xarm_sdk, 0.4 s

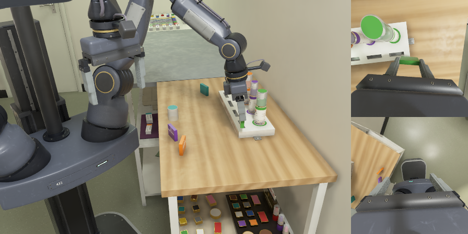R 373 56 309, 0 0 -100, 0 -100 0, 110. L 387 480 97, 13 11 -99, 68 -74 1, 53. Base. Camera 925 -224 564, -69 54 -48, 64 76 -5
right.set_servo_cartesian([373.1, 56.4, 309.3, 179.9, 0.1, 0.0])
right.set_gripper_position(850)
left.set_servo_cartesian([387.4, 479.8, 97.0, 179.7, -9.6, 42.6])
left.set_gripper_position(407)
base.move(0.0, 0.0, 0.0)

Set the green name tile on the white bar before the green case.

right.set_servo_cartesian([373.1, 56.3, 309.3, 180.0, 0.1, 0.0])
left.set_servo_cartesian([358.7, 516.6, 80.9, 179.9, -9.7, 54.1])
left.set_gripper_position(330)
